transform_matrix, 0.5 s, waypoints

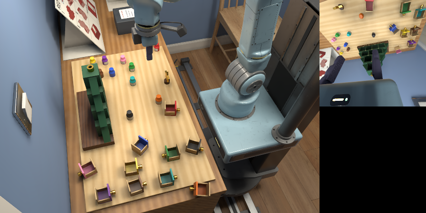R 424 11 1119, 0 0 -100, 0 100 0, 72. Camera 552 618 1678, -16 -59 -79, -97 25 0
matrix: -1.000 0.000 -0.001 0.424 0.000 1.000 0.000 0.011 0.001 0.000 -1.000 1.119; gripper: 0.072

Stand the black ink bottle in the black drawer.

matrix: -1.000 0.000 0.000 0.424 0.000 1.000 0.000 0.011 0.000 0.000 -1.000 1.094
